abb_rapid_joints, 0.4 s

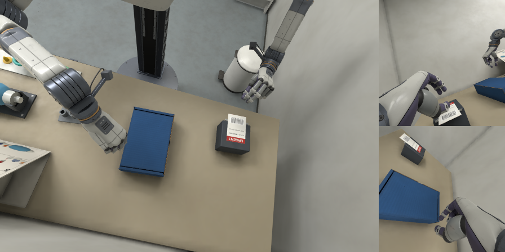R joints 73 13 -71 78 67 -62 -11, 617 77 959, 16 -6 -99, 36 93 0, 5, tips 15 32 124, 16 61 125, 6 44 74, -10 40 66, -22 39 60. L joints 59 114 -118 111 60 61 26, 334 480 955, 74 -38 -55, -61 -4 -79, 24, tips 15 -27 124, 24 -66 125, 6 -66 126, -10 -40 66, -21 -39 59. Torso joints 695. Camera 745 222 1612, -34 10 -93, -20 96 18
T_ROB_R: MoveAbsJ [73.0,12.7,-71.4,78.2,67.2,-62.5,-10.8], vmax, fine, tool0;
T_ROB_R: g_MoveTo 5.0;
T_ROB_R: Set_thumb [15.3,32.4,124.2];
T_ROB_R: Set_index [15.7,61.1,125.2];
T_ROB_R: Set_middle [6.4,43.6,74.2];
T_ROB_R: Set_ring [-9.7,40.4,66.0];
T_ROB_R: Set_little [-21.5,39.0,59.7];
T_ROB_L: MoveAbsJ [58.8,113.7,-118.5,110.9,60.2,60.9,25.5], vmax, fine, tool0;
T_ROB_L: g_MoveTo 24.1;
T_ROB_L: Set_thumb [15.2,-27.2,124.5];
T_ROB_L: Set_index [23.8,-66.2,125.3];
T_ROB_L: Set_middle [6.2,-66.3,125.5];
T_ROB_L: Set_ring [-9.9,-40.1,66.0];
T_ROB_L: Set_little [-21.4,-39.2,59.3];
Set_torso [694.7];

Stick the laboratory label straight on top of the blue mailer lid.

T_ROB_R: MoveAbsJ [73.0,12.6,-71.4,78.0,67.2,-62.5,-10.9], vmax, fine, tool0;
T_ROB_R: g_MoveTo 5.5;
T_ROB_R: Set_thumb [15.4,32.4,124.2];
T_ROB_R: Set_index [15.6,61.6,125.3];
T_ROB_R: Set_middle [6.4,43.5,74.2];
T_ROB_R: Set_ring [-9.7,40.4,66.1];
T_ROB_R: Set_little [-21.3,39.0,59.8];
T_ROB_L: MoveAbsJ [59.5,109.0,-123.0,107.3,62.3,64.3,22.6], vmax, fine, tool0;
T_ROB_L: Set_thumb [15.4,-27.2,124.5];
T_ROB_L: Set_index [23.5,-66.0,125.7];
T_ROB_L: Set_ring [-9.9,-40.3,66.0];
T_ROB_L: Set_little [-21.4,-39.2,59.9];
